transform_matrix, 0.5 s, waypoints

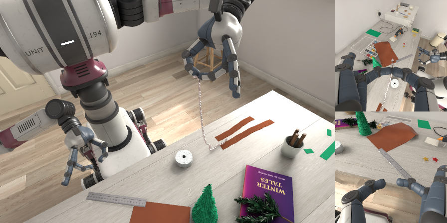R 363 -86 820, 81 14 -57, 26 -96 13, 22, tips 0 -20 129, 23 101 131, 0 19 131, -23 101 131. L 511 223 1119, 32 -75 -58, -92 -39 0, 0, tips 0 11 130, 23 -84 142, 0 -6 132, -23 -84 142. Camera 790 14 1351, -67 29 -69, 49 87 -11
right matrix: 0.528 0.260 0.809 0.363 0.251 -0.957 0.143 -0.086 0.812 0.127 -0.570 0.820; gripper: 0.022; thumb: 0.000 -0.020 0.129; index: 0.023 0.101 0.131; middle: 0.000 0.019 0.131; ring: -0.023 0.101 0.131
left matrix: 0.226 -0.921 0.319 0.511 -0.532 -0.391 -0.751 0.223 0.816 0.000 -0.578 1.119; gripper: 0.000; thumb: 0.000 0.011 0.130; index: 0.023 -0.084 0.142; middle: 0.000 -0.006 0.132; ring: -0.023 -0.084 0.142

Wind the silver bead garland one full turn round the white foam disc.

right gripper: 0.021; index: 0.023 0.103 0.128; ring: -0.023 0.103 0.128
left matrix: 0.226 -0.920 0.319 0.511 -0.532 -0.391 -0.751 0.173 0.816 0.000 -0.578 1.119; thumb: 0.000 0.005 0.127; index: 0.023 -0.083 0.142; middle: 0.000 0.002 0.128
